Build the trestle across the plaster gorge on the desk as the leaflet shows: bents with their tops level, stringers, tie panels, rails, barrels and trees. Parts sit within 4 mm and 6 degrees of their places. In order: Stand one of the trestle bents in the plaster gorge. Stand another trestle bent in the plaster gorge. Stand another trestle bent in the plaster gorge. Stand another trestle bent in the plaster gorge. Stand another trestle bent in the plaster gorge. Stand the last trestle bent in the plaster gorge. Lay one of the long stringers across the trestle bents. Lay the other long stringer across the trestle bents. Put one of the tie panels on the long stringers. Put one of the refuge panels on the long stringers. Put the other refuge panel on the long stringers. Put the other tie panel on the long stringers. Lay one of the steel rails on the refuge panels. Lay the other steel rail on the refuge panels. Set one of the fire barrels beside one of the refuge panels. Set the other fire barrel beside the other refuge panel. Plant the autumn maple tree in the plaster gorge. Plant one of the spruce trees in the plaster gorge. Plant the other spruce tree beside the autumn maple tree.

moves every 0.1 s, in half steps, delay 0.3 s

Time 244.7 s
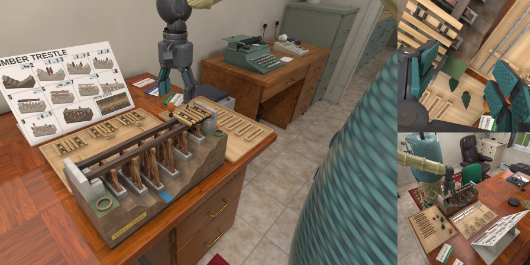C535 R482576407501600499407502536066e587478434

R420524565501448502495e470550513
R422534561503448501500e467552510
R426548559504448502495e467558510
R433566553502448503500
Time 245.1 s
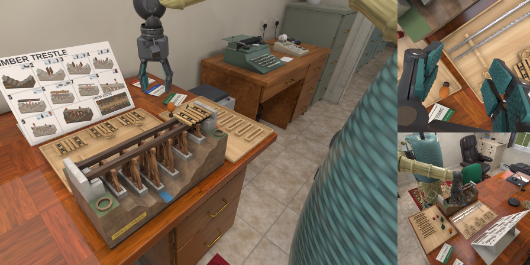C535 R465578422501600498400501496057e576489436

R445580545501448502495
R458590536501450502500e484564512
R467598524502450503500e492566514
R479596515504454502500e501558513
